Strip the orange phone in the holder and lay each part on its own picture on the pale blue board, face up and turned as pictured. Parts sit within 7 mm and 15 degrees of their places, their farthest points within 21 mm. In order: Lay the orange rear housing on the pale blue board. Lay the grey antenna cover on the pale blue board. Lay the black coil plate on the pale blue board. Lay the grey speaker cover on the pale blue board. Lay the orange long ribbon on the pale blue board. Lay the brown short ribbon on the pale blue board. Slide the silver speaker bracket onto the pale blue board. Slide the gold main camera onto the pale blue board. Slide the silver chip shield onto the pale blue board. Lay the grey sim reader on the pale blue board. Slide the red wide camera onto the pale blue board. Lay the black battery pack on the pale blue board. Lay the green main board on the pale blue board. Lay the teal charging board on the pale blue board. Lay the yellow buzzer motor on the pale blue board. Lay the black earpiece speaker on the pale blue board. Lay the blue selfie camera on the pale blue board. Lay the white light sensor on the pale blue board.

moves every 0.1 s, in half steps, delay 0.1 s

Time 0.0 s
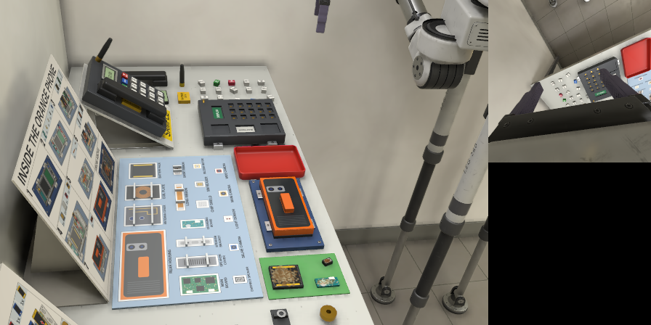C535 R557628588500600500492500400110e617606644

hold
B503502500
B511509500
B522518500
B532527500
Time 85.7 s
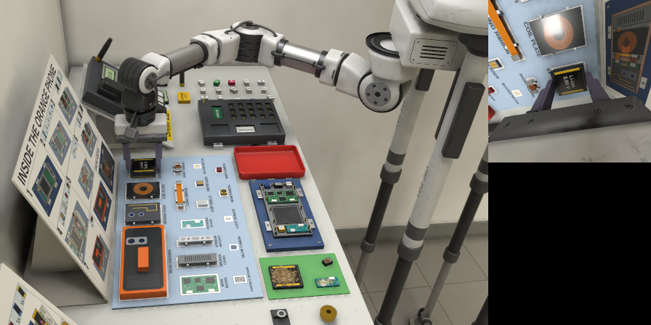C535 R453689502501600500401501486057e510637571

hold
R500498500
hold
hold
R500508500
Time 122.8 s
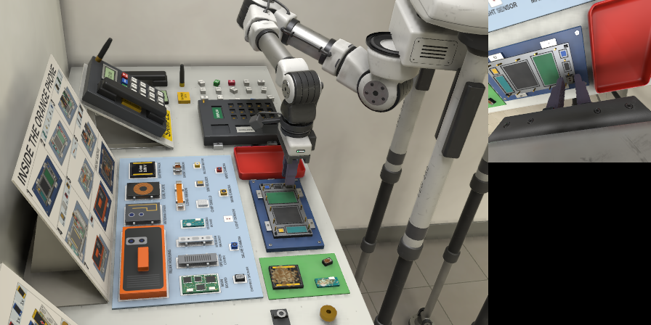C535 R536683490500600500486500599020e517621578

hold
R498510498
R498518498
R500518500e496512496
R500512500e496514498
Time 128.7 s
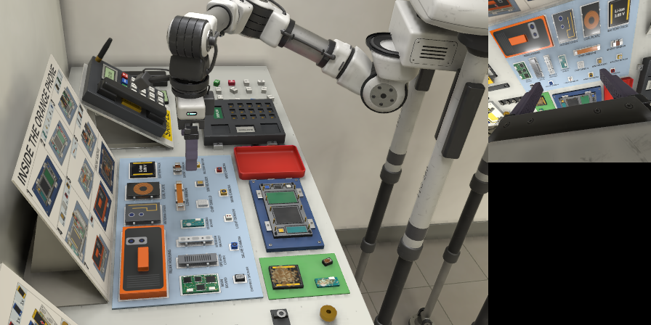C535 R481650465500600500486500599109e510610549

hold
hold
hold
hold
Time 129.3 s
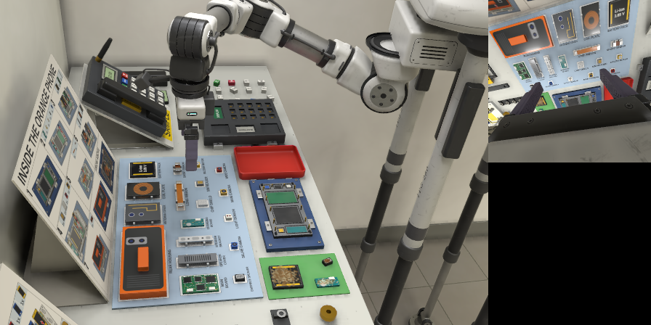C535 R481650465500600500486500599109e510610549

done
